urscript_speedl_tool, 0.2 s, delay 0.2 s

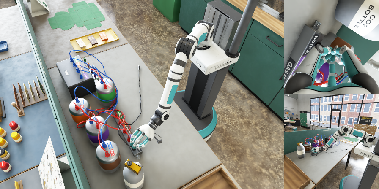R -49 1204 583, -65 41 -64, -56 -82 5, 9, tips 0 -7 144, 5 1 142, 9 10 146, -8 14 146, -12 6 144. Base. Camera 1285, 0 78 63, 100 0 0

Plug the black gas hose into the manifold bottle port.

speedl(in_tool([0.004, 0.009, -0.002, 0.01, -0.02, -0.01]), a=5)
rq_move(255)
set_thumb([0.000, 0.000, 0.000])
set_index([0.000, 0.000, 0.000])
set_middle([0.000, 0.000, 0.000])
set_ring([0.000, 0.000, 0.000])
set_little([0.000, 0.000, 0.000])
set_base([0.000, 0.000, 0.00])
